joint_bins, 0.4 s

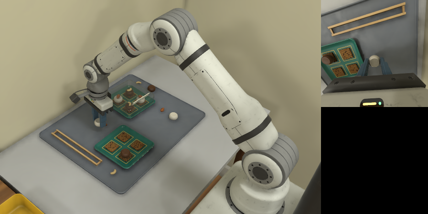R joints -2 49 89 0 42 100, 664 22 857, 0 0 -100, 99 -14 0, 33. Torso joints 526. Base. Camera -72 684 1774, 44 -62 -65, -78 -63 7

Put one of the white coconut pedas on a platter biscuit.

117 102 183 128 99 139 69 128 128 128 128
